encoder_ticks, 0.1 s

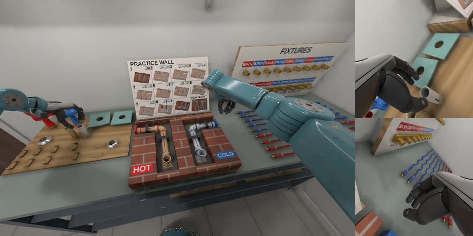R joints 89 15 -84 52 45 -102 107, 646 -252 98, -1 -3 -100, 28 -96 2, 11, tips 16 34 124, 24 60 125, 7 60 125. L joints 76 75 -69 84 86 -52 -2, 550 476 116, 0 0 -100, -98 18 0, 41, tips 15 -19 124, 24 -75 125, 6 -74 125. Torso joints 297. Base. Head 0 43. Camera 155 0 508, 73 0 -68, 0 -100 0
3061,2220,1097,2635,2559,892,3261,11,16,34,124,24,60,125,7,60,125,2912,2898,1262,3008,3024,1456,2024,41,15,-19,124,24,-75,125,6,-74,125,297,0,0,2048,2047,2538

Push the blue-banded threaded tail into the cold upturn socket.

3061,2220,1097,2635,2559,892,3261,11,16,34,124,24,60,126,7,60,125,2910,2897,1260,3009,3020,1459,2026,40,15,-19,124,24,-75,125,6,-74,125,297,0,0,2048,2047,2538
